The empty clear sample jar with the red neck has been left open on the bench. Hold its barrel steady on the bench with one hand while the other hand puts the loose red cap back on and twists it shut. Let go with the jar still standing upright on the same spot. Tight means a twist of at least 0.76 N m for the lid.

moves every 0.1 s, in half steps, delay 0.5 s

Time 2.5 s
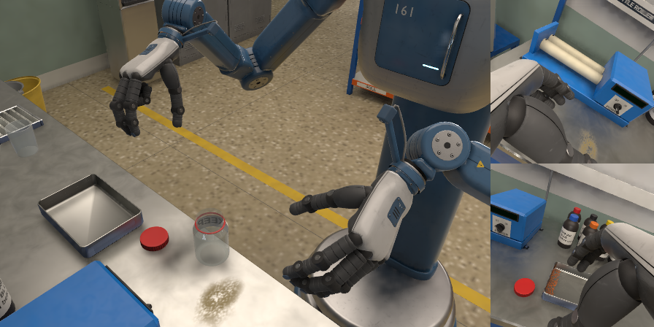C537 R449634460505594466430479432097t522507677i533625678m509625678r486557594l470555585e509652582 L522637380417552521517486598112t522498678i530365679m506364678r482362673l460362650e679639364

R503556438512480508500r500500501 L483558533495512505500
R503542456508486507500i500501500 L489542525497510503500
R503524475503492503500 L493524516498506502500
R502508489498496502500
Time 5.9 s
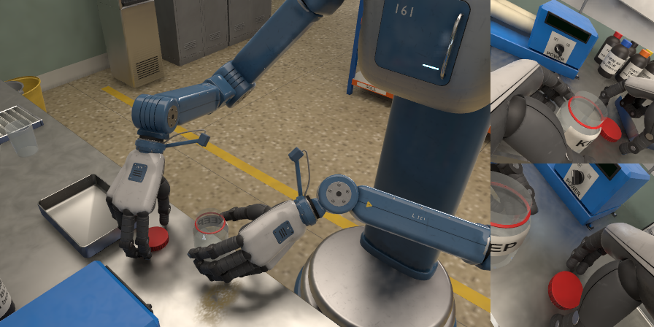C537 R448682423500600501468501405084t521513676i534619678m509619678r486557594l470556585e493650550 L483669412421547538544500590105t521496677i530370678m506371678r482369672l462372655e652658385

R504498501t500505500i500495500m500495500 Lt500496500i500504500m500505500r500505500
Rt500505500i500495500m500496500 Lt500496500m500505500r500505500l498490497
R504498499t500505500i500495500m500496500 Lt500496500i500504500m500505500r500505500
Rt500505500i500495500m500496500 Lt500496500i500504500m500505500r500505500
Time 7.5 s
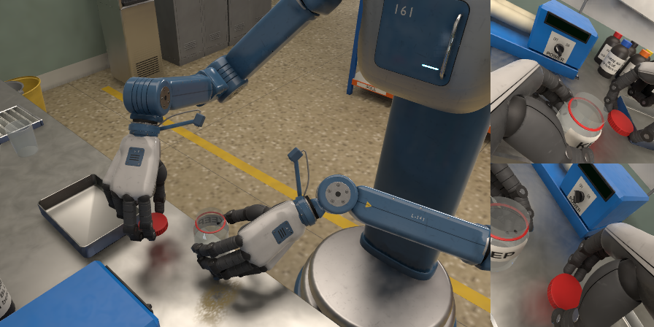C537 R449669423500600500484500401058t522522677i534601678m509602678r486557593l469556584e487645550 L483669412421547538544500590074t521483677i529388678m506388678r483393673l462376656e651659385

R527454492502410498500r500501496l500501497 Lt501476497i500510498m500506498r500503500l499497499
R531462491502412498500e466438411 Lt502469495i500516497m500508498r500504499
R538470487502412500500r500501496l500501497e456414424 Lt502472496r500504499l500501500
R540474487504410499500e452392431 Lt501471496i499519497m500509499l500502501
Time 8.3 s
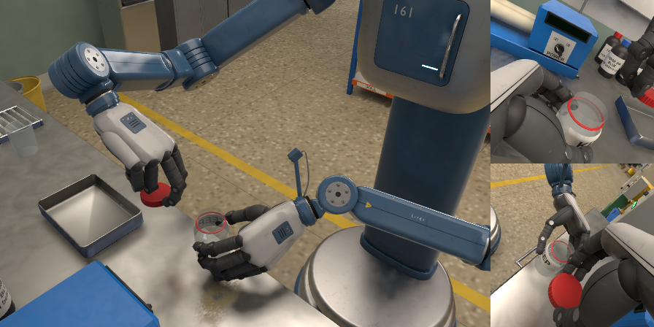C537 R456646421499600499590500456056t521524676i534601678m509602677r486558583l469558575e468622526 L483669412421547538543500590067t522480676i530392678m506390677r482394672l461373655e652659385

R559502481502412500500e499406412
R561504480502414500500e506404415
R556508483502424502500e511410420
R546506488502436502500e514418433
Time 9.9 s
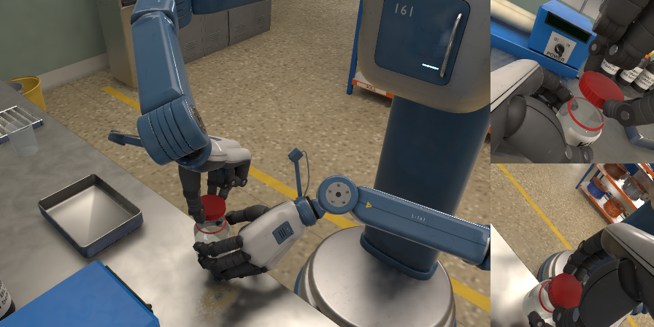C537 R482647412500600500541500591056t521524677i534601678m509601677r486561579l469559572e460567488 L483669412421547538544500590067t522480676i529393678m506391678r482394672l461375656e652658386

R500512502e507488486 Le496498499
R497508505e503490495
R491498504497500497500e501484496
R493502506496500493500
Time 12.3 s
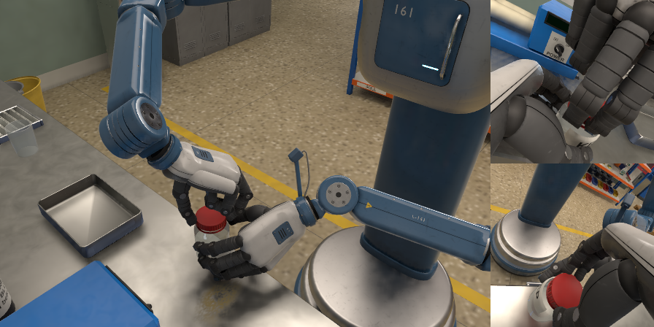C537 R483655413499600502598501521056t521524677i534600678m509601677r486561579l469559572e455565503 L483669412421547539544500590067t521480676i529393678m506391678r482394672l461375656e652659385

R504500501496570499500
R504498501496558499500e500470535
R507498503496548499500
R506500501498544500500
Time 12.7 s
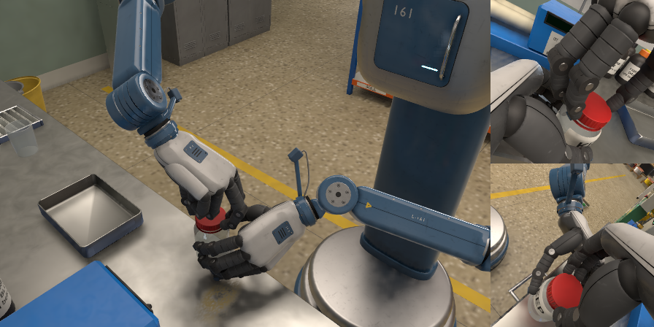C537 R483655412499600502587502451055t521524677i534600678m509601677r486561579l469559572e450563524 L483669412421547539544500590067t521480676i529393678m506391678r482394672l461375656e652659385

R506500501500542500500
R506500501500542500500
R507500503498542500500e500502510
R507500503498540500500t506531494e499534515
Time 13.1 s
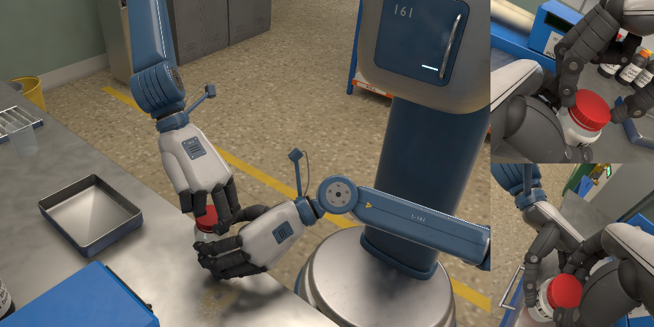C537 R483655412500600501556501417055t521524677i534600678m509601677r486561579l469559572e450557535 L483669412421547539544500590067t521480676i529393678m506391678r482394672l461375656e652659385

R505500503500540500500e498556519
R504500501500542502500e497562515
R504502501500548502500
R506502501500554500500
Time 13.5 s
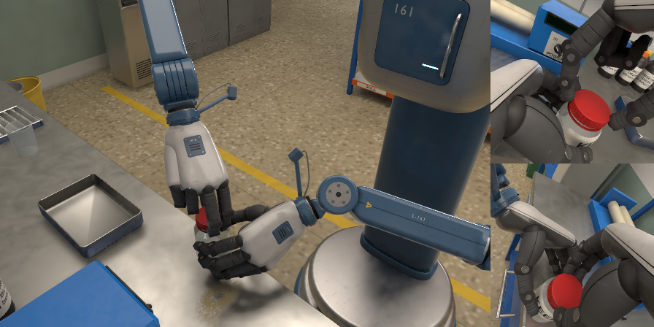C537 R482655412500600501528500404055t520524676i534600678m509601677r486561579l469559572e450550538 L483669412421547539544500590067t521480676i529393678m506391678r482394672l461375656e652658385

R506500499500558500500
R504502499500564502500
R504504499500576502500
R504506499500586502500
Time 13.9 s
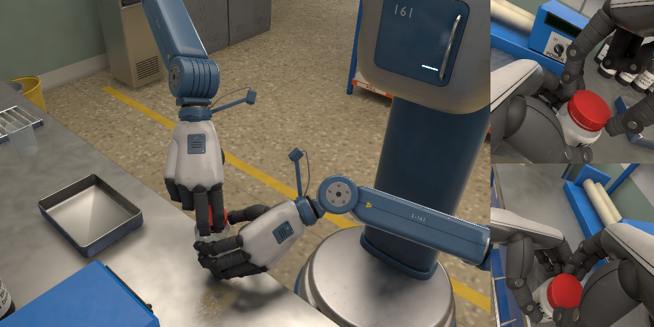C537 R482655412500600500499500400055t521524677i534600678m509601677r486561579l469559572e450559542 L483669412421547538544500590067t521480676i529393678m506391678r482394672l461375656e652659385

R504508499502592502500e507534402
R504510499504596501500e513532384
R506512499504596501500e518522377
R506514499504594501500t502531494e522522380
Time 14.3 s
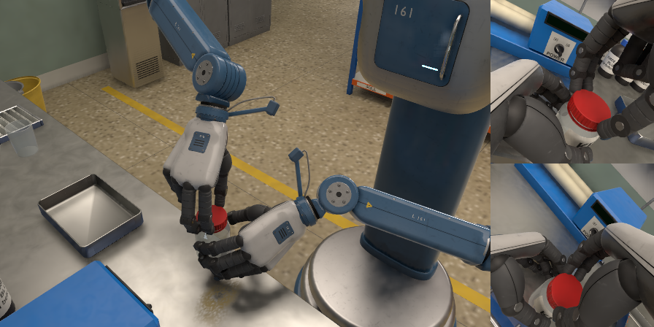C537 R482655412501600500456500410055t522524677i534600678m509601677r486561579l469559572e450566540 L483669412421547539544500590067t521480676i529393678m506391678r482394672l461375656e652659385

R504514499506586501500e526528394
R506514501506578501500e526512404
R506514501506574501500e524478406
R504514501506572501500e525452408
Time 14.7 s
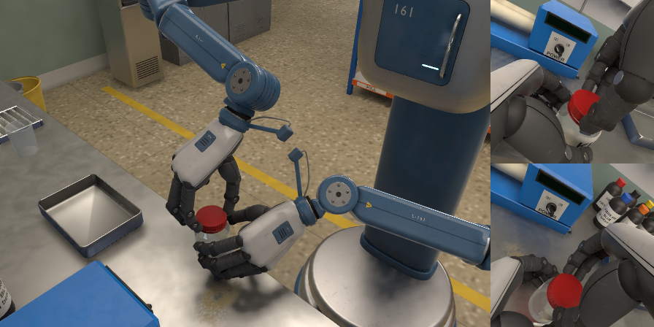C537 R482656412501600498410500457055t521524677i534600678m509601677r486561579l469559572e451573525 L483669412421547538544500590067t521480676i529393678m506391678r482394672l461375656e652658385

R505514503506572499500e526450416
R505512505503572497500e527452426
R503512505503552497500e520472452 Lt505471496m500509498l500498499e497502505
R505512505503526497500e511494475
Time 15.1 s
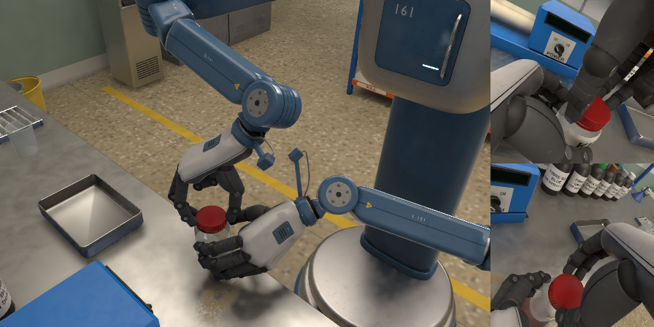C537 R481656412500600498401501516055t516525676i535600678m509603677r486561579l469559572e455576505 L483669412421547539544500590067t521480676i529393678m506391678r482394672l461375656e652658385

hold
hold
R503510505502520498500t516529495i497489498m498483496e507500486 Lt507470496r500504500e496506509
R503510505502534498500e511490477 Le498506509
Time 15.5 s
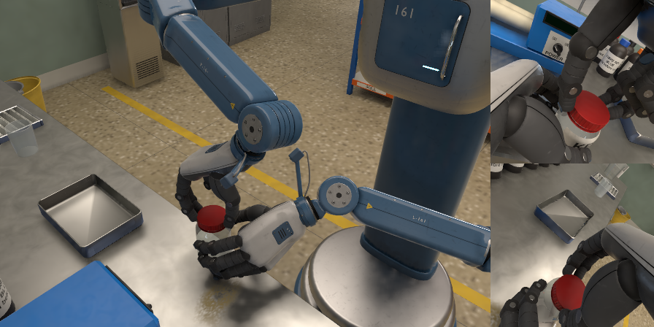C537 R481656411499600498420500560054t511525676i535597678m510604677r486561579l469559572e459564490 L483669412421547540545500589066t519480676i530394678m506391678r482393672l461375656e651658384

R505510505502528498500e510494479
hold
hold
R503502503500494498500t513522497i497492498m499488497e503484495 Lt506477497i499512497m500506498r500504499l499496499
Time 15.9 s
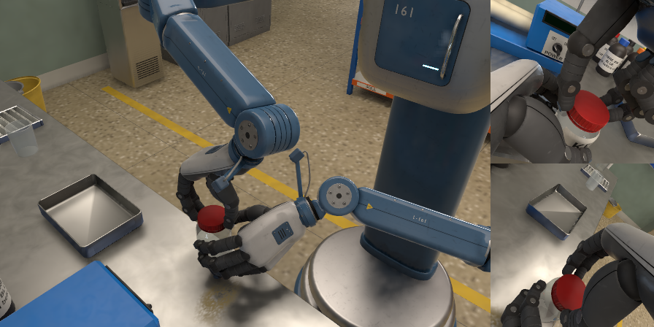C537 R481656412499600500423500564054t509526675i535597677m510604677r486561579l469559572e460562488 L483669412422547540546500589066t519481676i530395678m506392678r482393672l462378656e652658384

R504496501500482500500t505508499i499497499m500496499e505462493 Lt502492499i500504499m500502499r500501500l500499500
R505494503500486500500t499500500i500501500m501500500 Lt499500500i500499500m500499500r500499500
Rt499500500m500501500 Lt499500500
Rt499500500m500501500 Lt500499500i500498500m500499500r500498500
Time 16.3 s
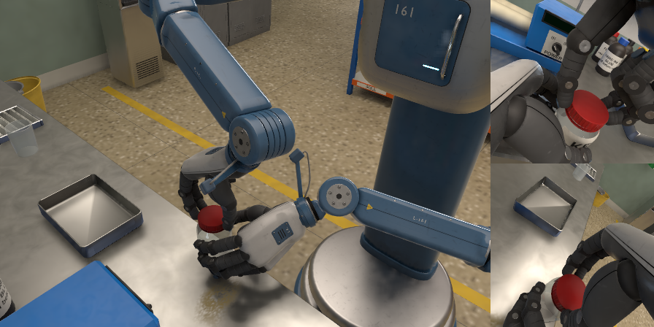C537 R481656412499600500431500573053t509526675i536597678m509604678r486561579l469559572e462559485 L483669412422547541546500589066t519481676i530395678m506392678r482393673l462378656e652658384

R500494502i500501500m500501500 Lt500499500m500499500l500499500
R500478502500498500500t500498500i500503500m500503500 Lt500502500i500497500m500497500r500497500l500497499
R497460505498490500500t504495500i499509500m500506500r500498503l501498503e498472509 L504498499t501505500i500492500m500493500r500492500l500492497
R493440514490476508500t509492501i498516500m500509500r500498505l500498504e487454536 L517496494t502509500i500487500m500490500r500489500l500489496
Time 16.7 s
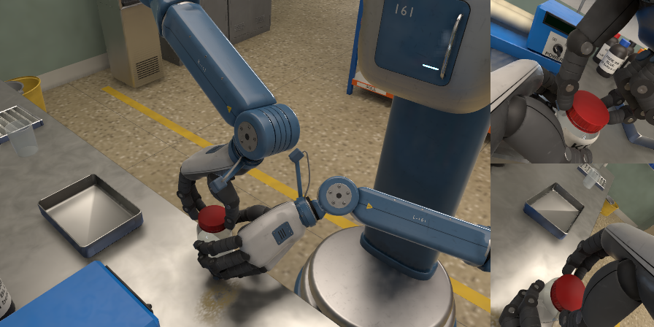C537 R482656412500600500424500565057t510523675i536598678m509605678r486561579l469559572e462554484 L483669412421547539545500589069t519483676i530394678m506391678r482392673l462377656e652658384

R487432525481464516500t509491501i498516500m500510500r500496507l501497508e479448562 L532494487t502509500i500486500m500489500r500488500
R485436532475460524500t506491501i499513500m500511500r500498508l501500506e478450575 L551492478t501509500i500488500m500489500r500489500l498485494
R481448535472460529500t503491500i500510500m500511500r500499506l501500503e477466581 L563488472t501509500i500489499m500490500r500489500l499487494
R480458537470464531500t502495500i500506500m500506500r500501505l501500502e476490585 L569482468t501509500i500491499m500491500r500490500l499487494
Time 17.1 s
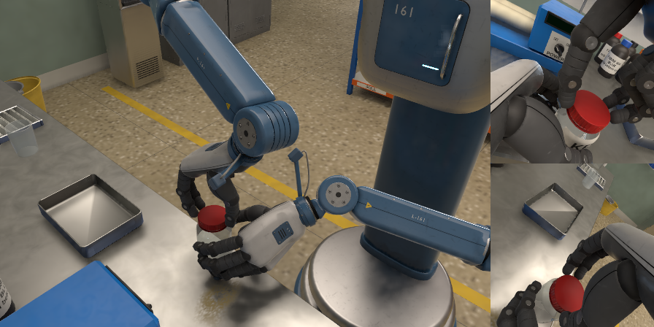C537 R482653412500600500424500565061t509522676i536601678m509607678r486561579l469559572e462553485 L483669412421547539544500590073t519484676i530392678m506389678r482390673l462376656e652658385

R474460541469466534500t502499500r500500503l500500502 L567474469t500505500i500494500m500494500
R463458547471470537500r500500503l500500502e479504599 L563464472t500501500l499496498e558464465
R458456552473474535500r500500502l500500503e478526613 L558458475t500498500e553460462
R460462550481484525500e482542613 L547458479l500501501e540464467
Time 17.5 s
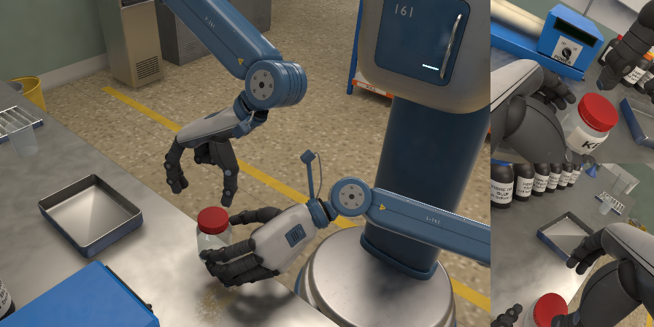C537 R478641416489598484410497544088t519511677i534620678m509620678r486557588l469557580e458542497 L490668408420547538543500590100t521496676i530375678m506374678r482374673l461363651e658657383

R466472542489492515500e488542595 L534464486l500502501e527474474
R479484523l501499501e495526552 L519478492l500502501e513484483
R492496508 Ll500502501e502492491
L502498498
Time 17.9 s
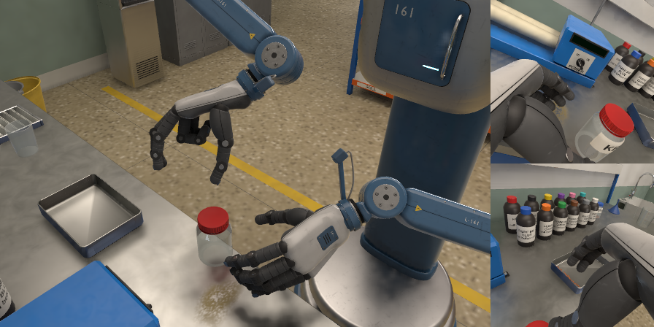C537 R470631423473588461404480522095t521508677i534624678m509625678r486557593l469556582e453540517 L504662402420547538543500590113t521502676i530367678m506367678r482366673l460354646e671652377

Ll500502501
Ll500502501
Ll500502501
Ll500502501
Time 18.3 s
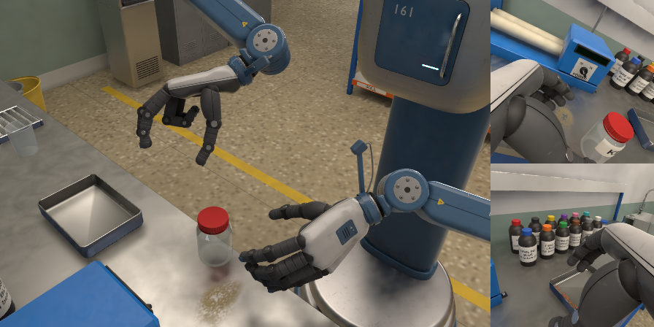C537 R464626430468582453405473517095t521508677i534624678m509625678r486557594l470556585e451546536 L510656399421547538543500590112t521500676i530367678m506367678r482366673l460356647e678647372

L502498502l500502501
L502498502l500502501
Ll500502501
Ll500502501
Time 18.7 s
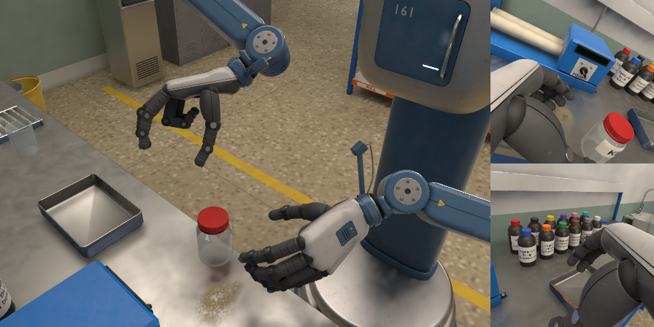C537 R464626429468582453405473518095t521508677i534624678m509625678r486557594l470555585e451546536 L510656399421547539544500590112t521500676i530367678m506367678r482366673l460358649e678646372

Ll500502501
Ll500503501
Ll500502501
hold
Ll501502501
Ll500501500
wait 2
Ll501502501
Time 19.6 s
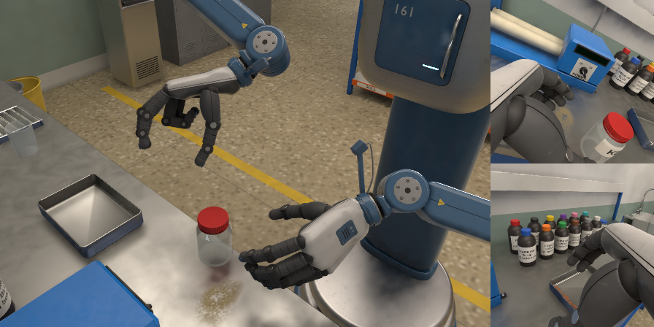C537 R464626429468582453405473518095t521508677i534624678m509625678r486557594l470555585e451547536 L510656399421547538544500590112t521500676i530367678m506367678r482366673l460364651e678646372

hold
Ll501501501
Ll500498499
Ll499498499
hold
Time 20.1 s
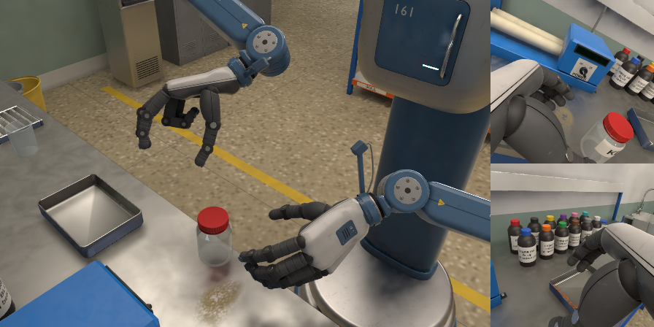C537 R464626429468582453405473518095t521508677i534624678m509625678r486557594l470555585e451547536 L510656399421547538544500590112t521500676i530367678m506367678r482366673l460365652e678646372

hold
hold
hold
hold
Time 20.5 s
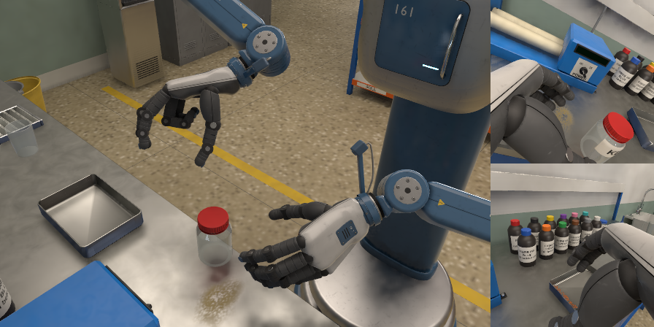C537 R464626429468582453405473518095t521508677i534624678m509625678r486557594l470555585e451547536 L510656399421547538544500590112t521500676i530367678m506367678r482366673l461366652e678646372

done
